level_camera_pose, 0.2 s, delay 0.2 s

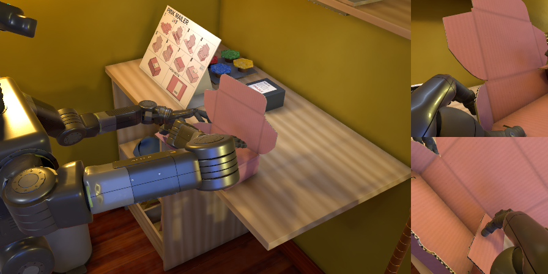R 73 823 1015, 28 96 5, 62 -22 75, 96, tips 5 -8 122, 15 97 124, 4 142 112, -16 136 106, -35 119 91. L 27 880 1248, 69 57 -44, -70 68 -23, 39, tips 56 -11 119, 21 -56 126, 5 -73 126, -12 -106 122, -28 -104 102. Base. Camera 1797, 2 58 81, 100 -4 0
R518706504528596505562478575096t500500500i500500500m500500500r500500500l500500500 L507720562569557456430568477039t500500500i500500500m500500500r500500500l500500500 B500500500

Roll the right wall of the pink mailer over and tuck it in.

R518706507528596501575477562096i510495503 L506723561569558458430569480057t483519502i500501500m501499500
